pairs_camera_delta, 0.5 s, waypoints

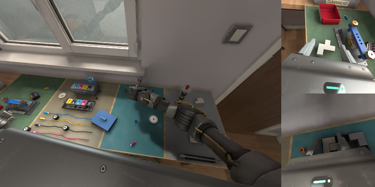R -17 -41 830, 7 -19 98, 100 8 -6, 56. L -868 158 652, -73 6 68, 44 -71 54, 82. Base. Head 12 53. Camera 676, 0 -60 -80

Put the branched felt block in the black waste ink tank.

R: rotation rx=-0.1 ry=-0.1 rz=+0.0 | L: position x=-10 y=+12 z=+25 rotation rx=+3.2 ry=-4.9 rz=+3.8 | base forward=+0 left=+0 turn_left=+0.0
